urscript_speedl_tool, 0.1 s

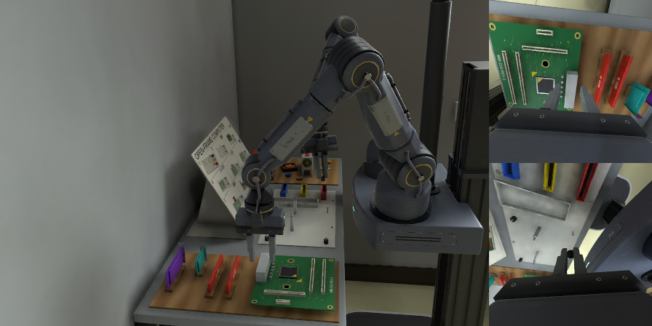R 219 557 1357, 6 94 -34, 98 0 19, 11. L 12 604 968, 1 100 0, -98 1 18, 38. Base. Camera 679, -2 35 94, 100 5 0

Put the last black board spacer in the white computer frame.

speedl(in_tool([-0.028, 0.020, 0.080, 0.00, 0.00, 0.00]), a=5) # right
rq_move(255) # right
speedl(in_tool([0.000, 0.000, 0.000, 0.00, 0.00, 0.00]), a=5) # left
rq_move(167) # left
set_base([0.000, 0.000, 0.00])
